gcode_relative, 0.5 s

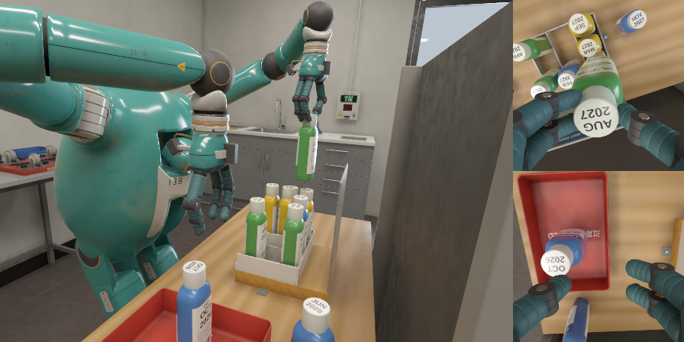R 390 -291 243, 0 0 -100, 1 100 0, 46, tips 0 -32 145, 12 31 147, -12 31 146. L 488 70 412, 1 0 -100, 41 91 1, 27, tips 0 22 145, 12 -21 146, -12 -22 146. Base. Camera 610 -700 441, -31 92 -23, 94 33 5

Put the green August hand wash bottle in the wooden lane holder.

T1 G91 G1 X0.0 Y0.0 Z0.0 A0.0 B0.0 C0.0 S46.1
T2 G91 G1 X-35.1 Y-118.9 Z-17.5 A-0.2 B-0.3 C6.2 S12.4
